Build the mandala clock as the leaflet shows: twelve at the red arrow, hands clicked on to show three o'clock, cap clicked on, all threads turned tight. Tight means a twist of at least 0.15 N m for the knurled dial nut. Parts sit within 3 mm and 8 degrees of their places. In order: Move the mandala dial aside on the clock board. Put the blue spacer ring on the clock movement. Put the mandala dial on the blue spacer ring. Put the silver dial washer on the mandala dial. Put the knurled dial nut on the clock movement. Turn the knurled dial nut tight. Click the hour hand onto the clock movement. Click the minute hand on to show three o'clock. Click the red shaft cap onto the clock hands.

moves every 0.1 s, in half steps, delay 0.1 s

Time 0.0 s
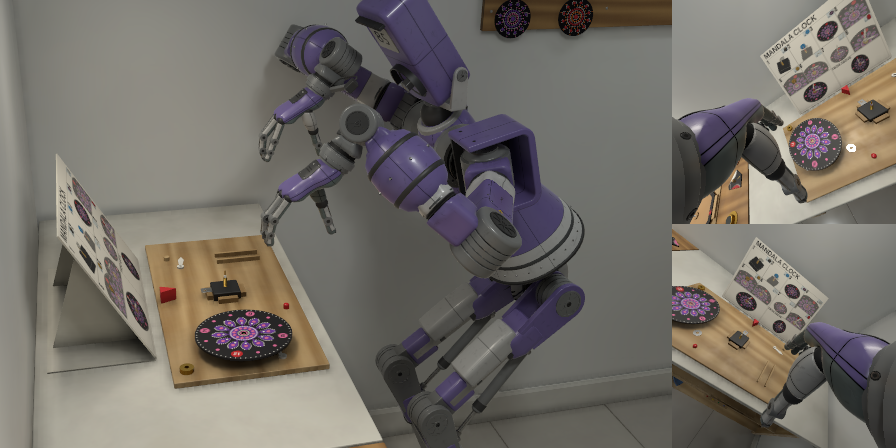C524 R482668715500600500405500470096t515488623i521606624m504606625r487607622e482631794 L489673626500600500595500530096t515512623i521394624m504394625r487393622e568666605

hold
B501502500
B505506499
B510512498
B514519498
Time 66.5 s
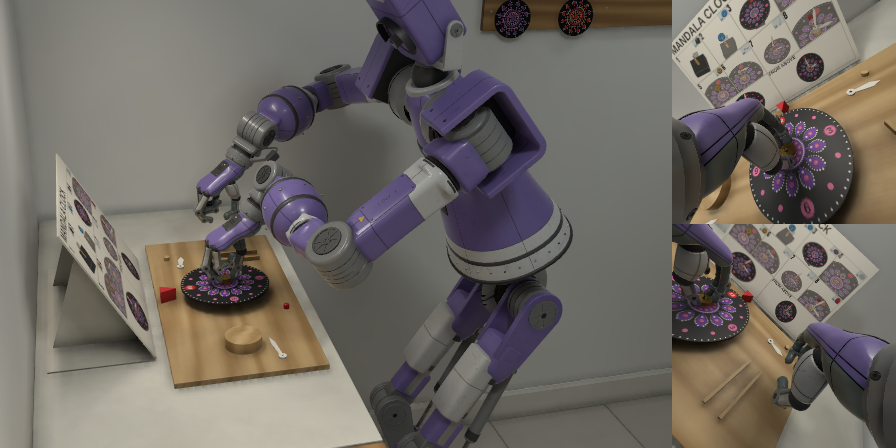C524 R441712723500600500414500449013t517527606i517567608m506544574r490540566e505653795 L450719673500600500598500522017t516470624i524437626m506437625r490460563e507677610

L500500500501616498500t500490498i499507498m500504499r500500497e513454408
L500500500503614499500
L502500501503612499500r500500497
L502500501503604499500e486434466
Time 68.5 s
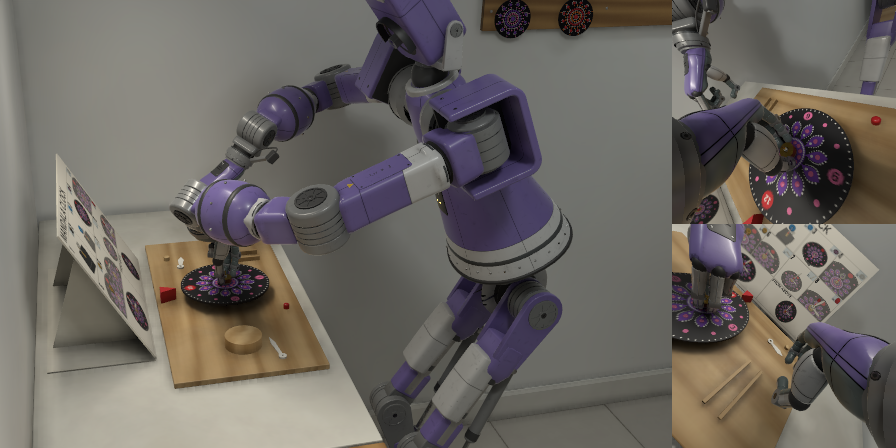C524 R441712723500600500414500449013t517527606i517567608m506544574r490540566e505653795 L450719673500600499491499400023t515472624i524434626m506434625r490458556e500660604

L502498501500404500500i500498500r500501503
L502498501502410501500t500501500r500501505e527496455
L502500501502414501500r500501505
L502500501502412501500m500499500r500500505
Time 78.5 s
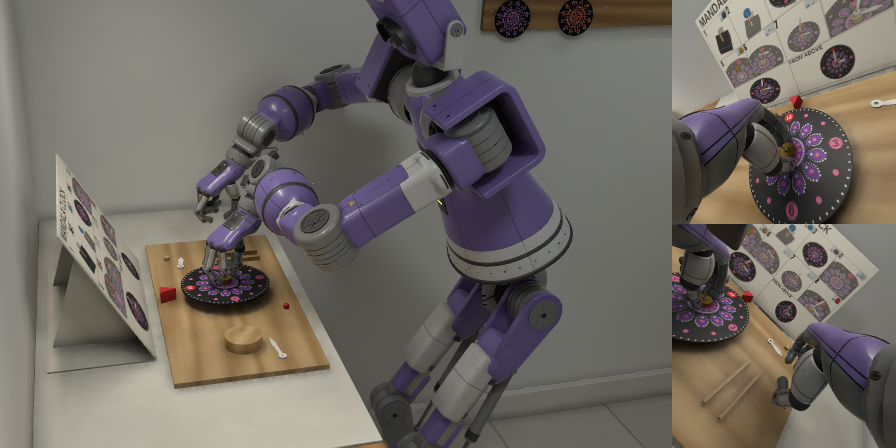C524 R441712722500600500414500449013t517527606i517567608m506544574r490540566e505653795 L450719673500600501576500565026t515474624i524433625m507433625r490460566e501673621

L501500498498502499500t500495500i500504500m500504500
L501500498500506500500e497492492
L501500498500518500500t500495500i500504500m500504500
L500500500500534500500t500499499i499500500m500499500
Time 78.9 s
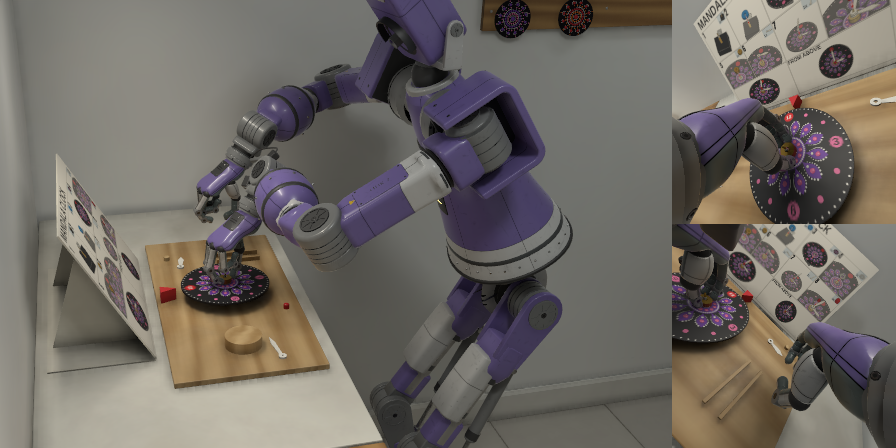C524 R441712723500600500414500449013t517527606i517567608m506544574r490540566e505653795 L450719673500600500580500561019t515470625i524436625m507436625r490460566e501672619

L498502499500560500500t500494498i499502499m500501499r500500499
L498502499501590498500t501490497i499504499m499503499r500500497e511470418
L501500498501608498500i500505499
L501500498501616498500t500490498m500504499r500500497e519452411
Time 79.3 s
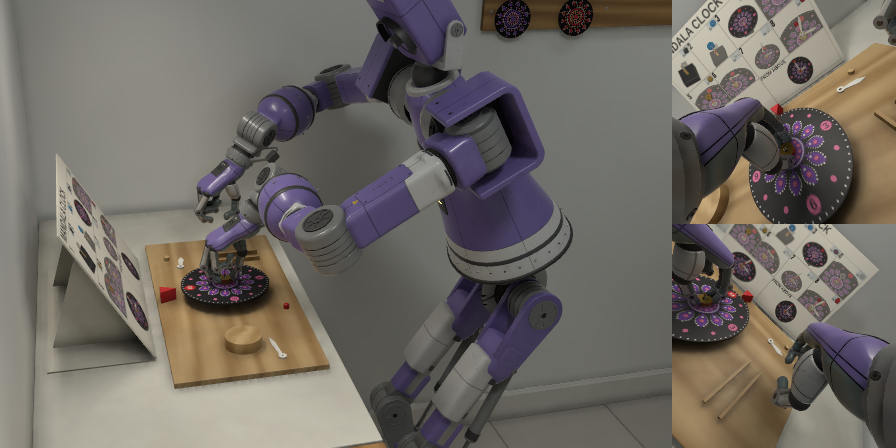C524 R441712723500600500414500449013t517527606i517567608m506544574r490540566e505653795 L450719673501600499600499507018t516469624i524436625m506437625r490460564e503667604

L500500500502614501500i499505499r500500497
L500500500503614499500e505438444
L502500501503602499500t499491497r500500497e489428470
L500500500503588499500m500505498
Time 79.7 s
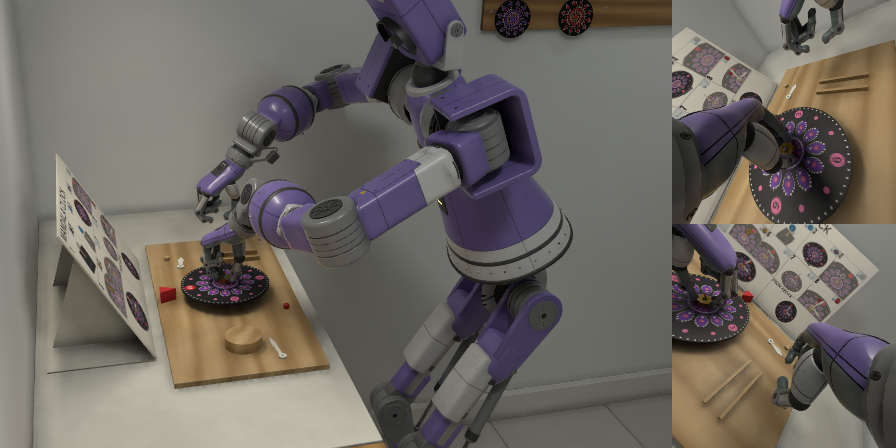C524 R441712722500600500414500449013t517527606i517567608m506544574r490540566e505653795 L450719673500600499580499441017t516468624i523436625m506436625r490459561e505658594

L498500499503576499500r500499497
L498500499501572498500
L498500499500574500500
L499500502500576500500r500499498e493540534
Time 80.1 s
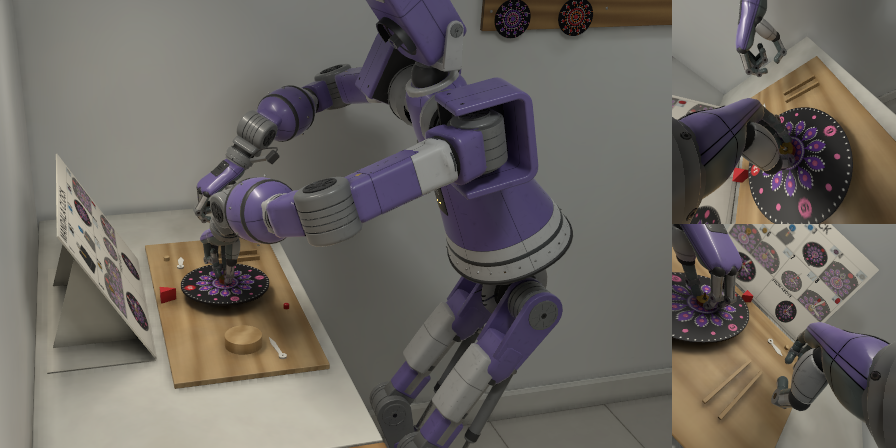C524 R441712723500600500414500449013t517527606i517567608m506544574r490540566e505653795 L450719673500600499531499405017t515468624i523436625m506436624r490459557e501650596

L500500500502584501500e489550549
L500500500501598498500
L499500502500604500500
L501498503500598500500
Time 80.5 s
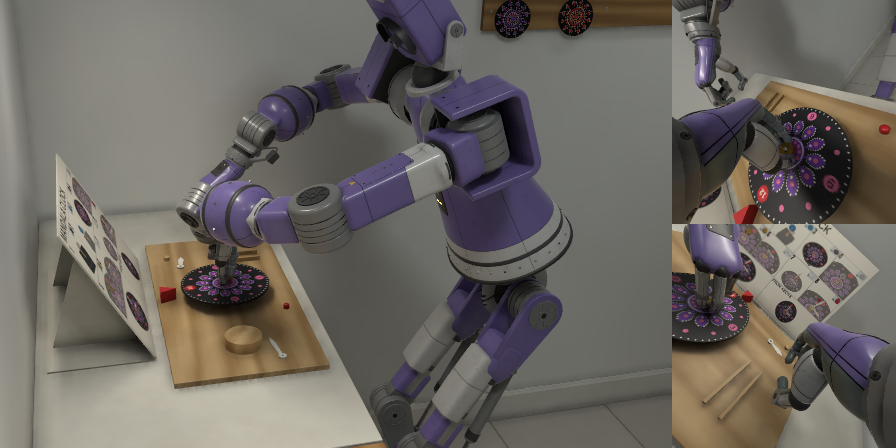C524 R441712722500600501414500449013t517527606i517567608m506544574r490540566e505653795 L450719673500600500475500403017t515468624i523436625m506436624r490458556e498657604

L502498501500574500500t499494499i500503499m500503499r500499500
Lt500498500i500501500m500501500r500499500
L500500500497502501500t500500499i500499500m500499500r500501500
L500500500497472501500t500501499i500498500m500498500r500501500
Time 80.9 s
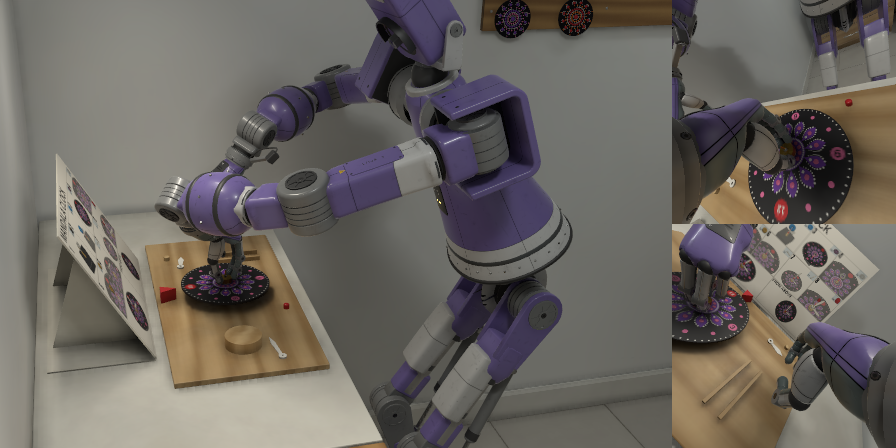C524 R441712723500600500414500449013t517527606i517567608m506544574r490540566e505653795 L450719673500600501438501421019t515470624i524437625m506436625r490457556e493656621

L500500500499448502500t500501500i500497500m500497500e518504438
L501500498500420500500
L501500498500400500500m500499500
L501500498500398500500m500501500e536490411
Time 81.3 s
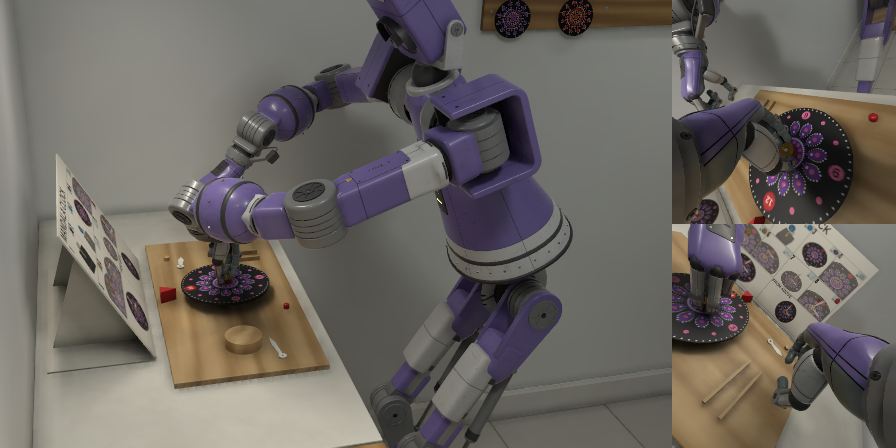C524 R441712723500600500414500449013t517527606i517567608m506544574r490540566e506653795 L450719673500600499488499401023t515472624i524434625m506433625r490458556e499658604

L500498500501410503500t500501500i500499500r500501503
L500498500501414503500m500499500r500501505
L502498501502418501500m500499500r500501505e520492467
L502498501503420499500t500501500r500501505
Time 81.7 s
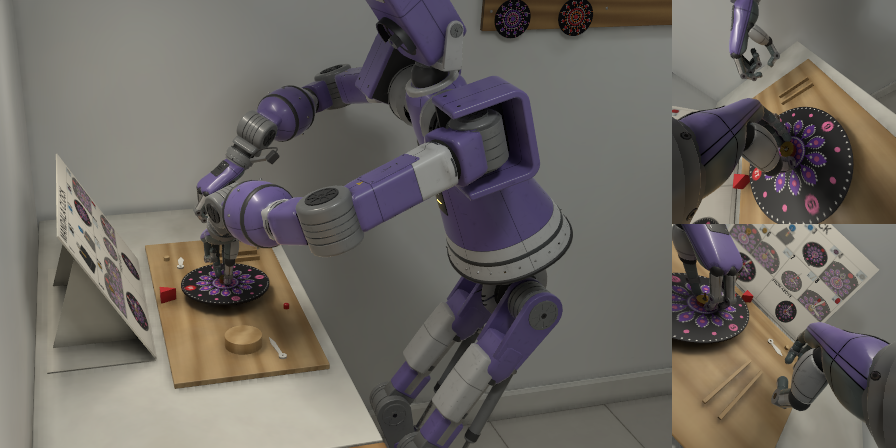C524 R441712723500600500414500449013t517527606i517567608m506544574r490540566e505653795 L450719673500600499541499409024t515472624i524433625m506433625r490459560e502654595

L502500501502416501500t500501500r500501504
L500500500500408500500t500501500r500500504
L499500502501402503500
L497500501499394502500
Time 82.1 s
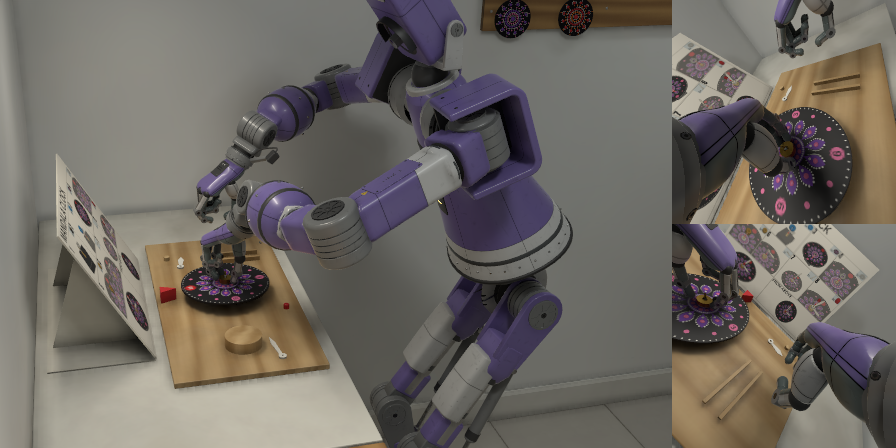C524 R441712723500600500414500449013t517527606i517567608m506544574r490540566e505653795 L450719673501600500587499450026t515473624i524432625m506433625r490460565e505658594

L498500499499388502500e485550569
L499500502499384502500
L499500502497390501500e478538597
L502502501498402499500
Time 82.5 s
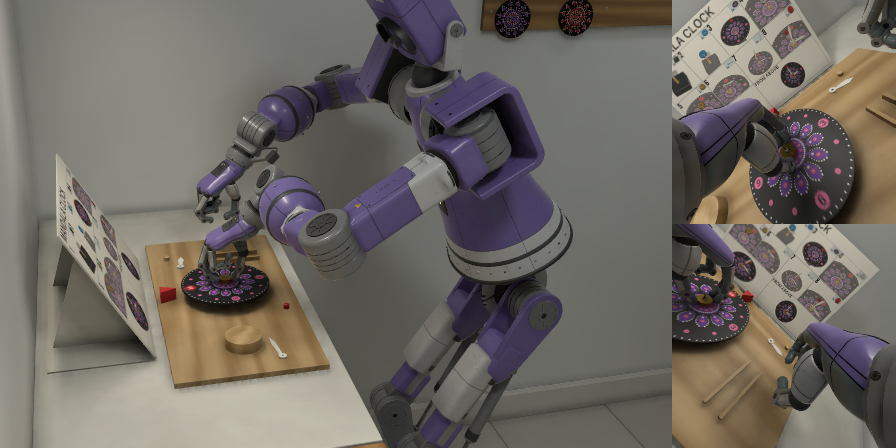C524 R441712723500600500414500449013t517527606i517567608m506544574r490540566e505653795 L450719673500600502597500526026t515473624i524433625m506433625r490459566e504669606

L503502499496426499500t500497500i500504500m500503500
Lt500495500i500505500m500504500
L500502500498500499500i500505500m500504500
L500502500498528499500t501499500i500501500m500499500e500488474
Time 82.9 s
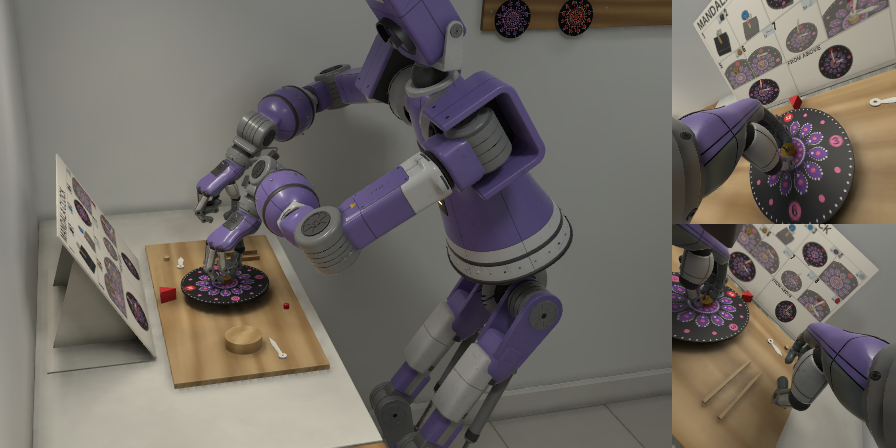C524 R441712723500600500414500449013t517527606i517567608m506544574r490540566e505653795 L450719673500600500579500562020t515471624i524436626m506436625r490459566e502674620

L500502500500552500500t501495499i499502499m500500499r500500499
L500500500501582498500t501491497i499504498m500503499r500500497
L501500498501604498500t500490497i499505498m500504499e516464407
L501500498500614500500t500490497i500507498m500504499r500500497
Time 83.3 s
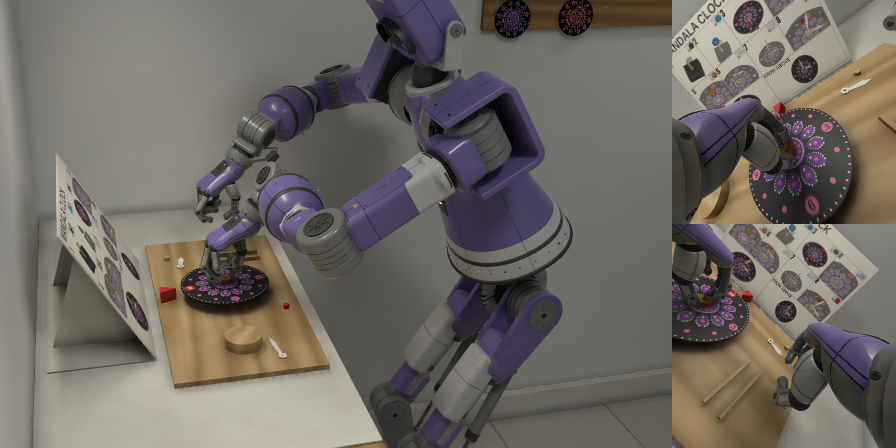C524 R441712723500600500414500449013t517527606i517567608m506544574r490540566e505653795 L450719673500600500597500523018t516469624i523436625m506437624r490459564e503671611

L501500498500614500500r500500497e517448421
L502500501501616498500
L502500501501612498500r500500497e492426460
L500500500503596499500
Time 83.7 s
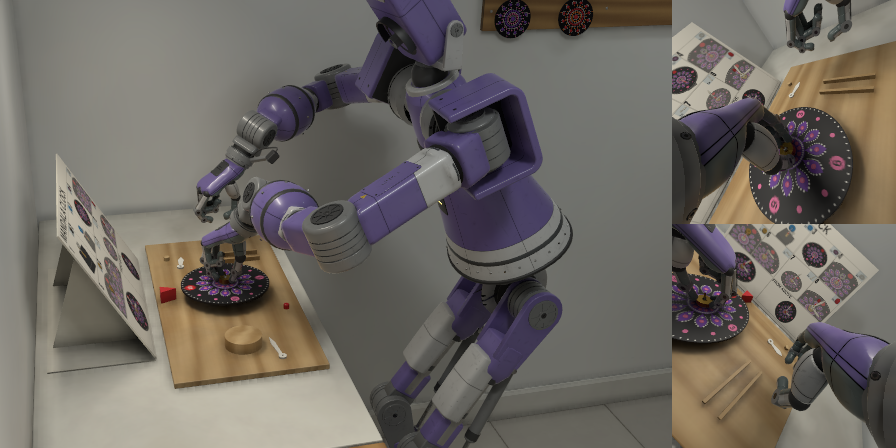C524 R441712723500600500414500449013t517527606i517567608m506544574r490540566e505653795 L450719673500600498583499444017t515469624i524437625m506437624r490459560e505661595

L499500497503580499500r500499497
L498500499503574499500
L498500499501574498500
L497498501501580498500r500499499e489532537
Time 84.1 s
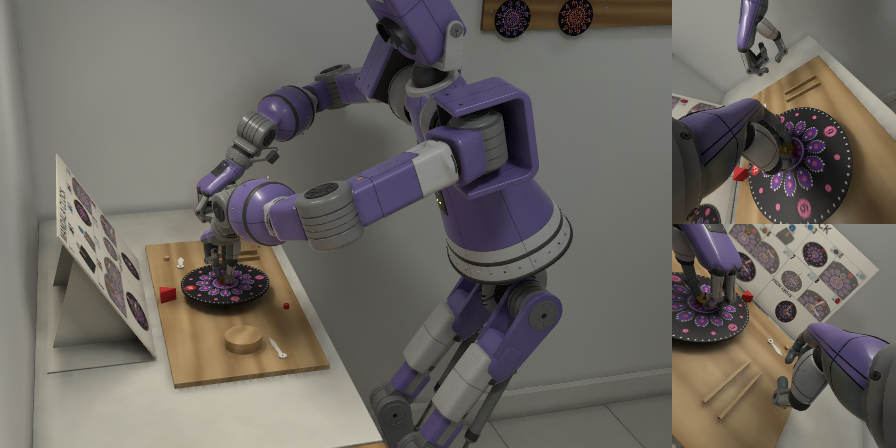C524 R441712723500600500414500449013t517527606i517567608m506544574r490540566e505653795 L450719673500600499539499408017t515469624i524437625m506437624r490458557e502651594

L499498502500586500500e487546553
L500500500502598501500
L500500500500606500500
L501498503500596500500
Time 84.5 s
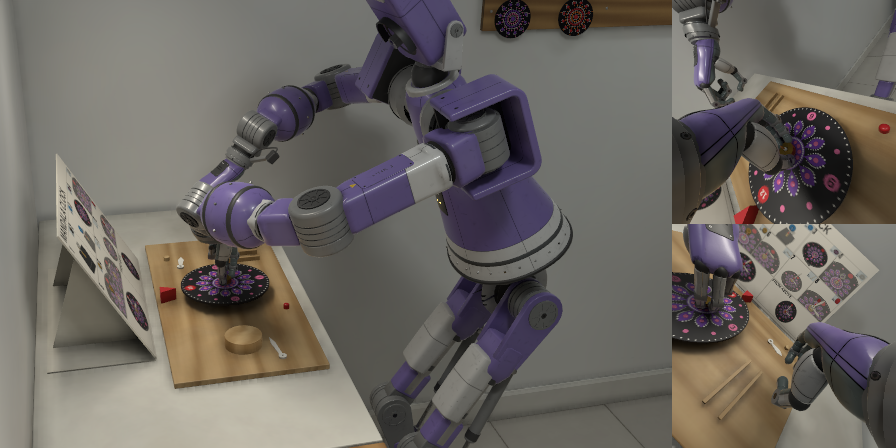C524 R441712723500600501414500449013t517527606i517567608m506544574r490540566e505653795 L450719673500600500466500406017t515469624i524437625m506437624r490458556e496658610

L501498503500572500500t500494499i499504499m500502499
Lt500498500i500501500m500501500
L500500500497500501500t500500499i500499500m500499500
L500500500497472501500t500500499i500498500m500498500
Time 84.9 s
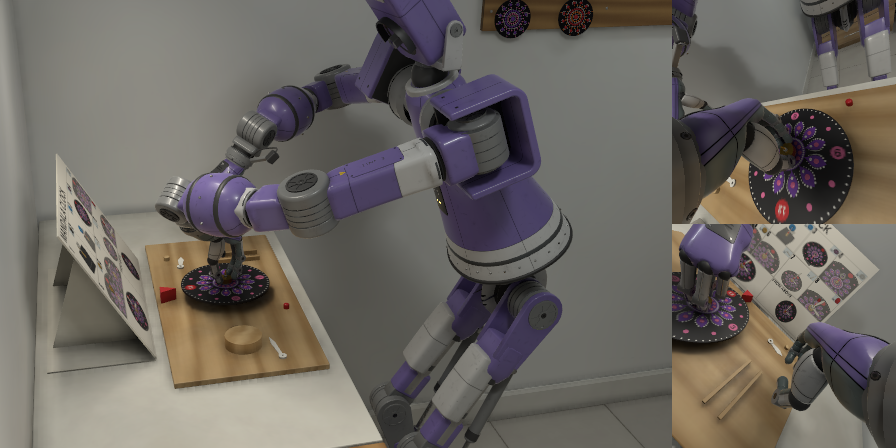C524 R441712723500600500414500449013t517527606i517567608m506544574r490540566e505653795 L450719673500600500440500420019t515471624i524436625m506437624r490458556e493657620

L500500500498448499500t500501500i500497500m500497500e518502440
L499500497500420500500
L501498498500400500500
L501498498500400500500i500499500r500500501e538492412
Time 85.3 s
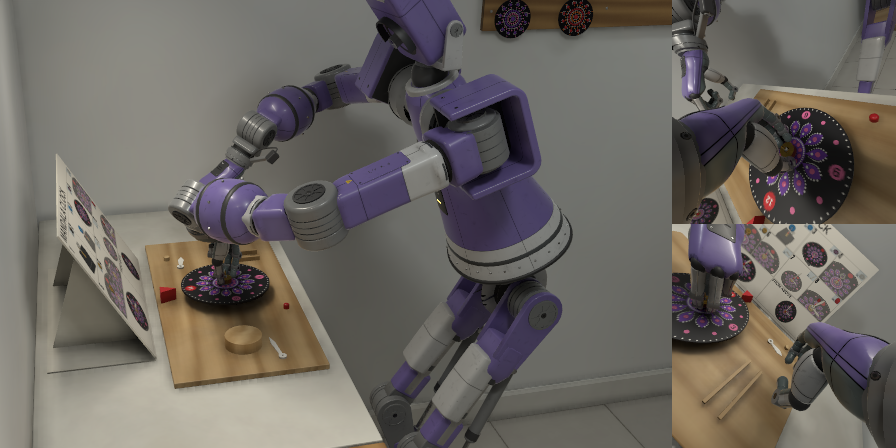C524 R441712723500600500414500449013t517527606i517567608m506544574r490540566e505653795 L450719673500600499488499401023t515472624i524434625m506434624r490458556e499658604

L501500498501406503500t500501500r500501503
L500500500501412503500m500499500r500501504
L502498501502416501500r500501505e522498468
L502498501502420501500t500501500i499500500m500499501r500501505
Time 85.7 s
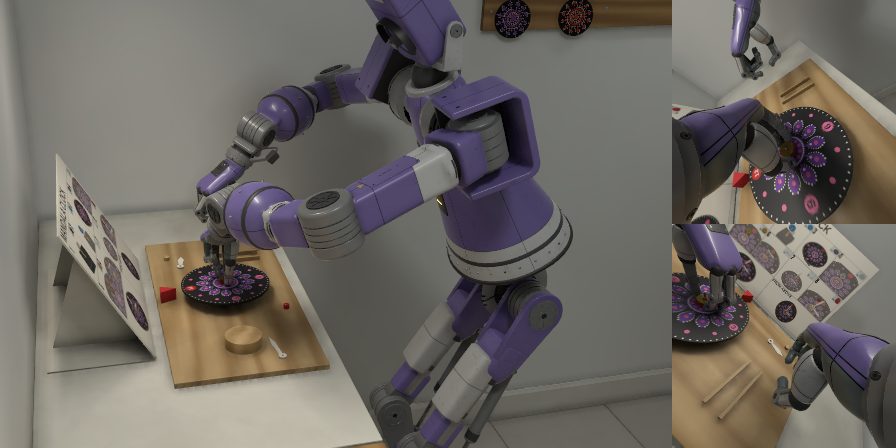C524 R441712723500600500414500449013t517527606i517567608m506544574r490540566e505653795 L450719673501600499549499413025t515473624i524433625m506433625r490459561e504655594

L502500501502416501500r500501505
L501502503500406500500
L499500502499396502500
L499500502499390502500
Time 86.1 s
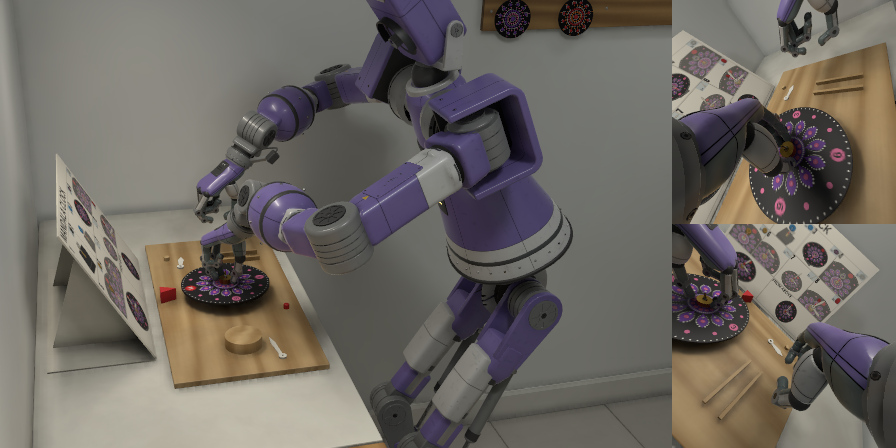C524 R441712723500600500414500449013t517527606i517567608m506544574r490540566e505653795 L450719673501600500588499452026t515473624i524433625m506433625r490460565e506661594

L500500500499386502500e485548574
L500500500499384502500
L500500500497392501500
L502502501498404499500e484528593
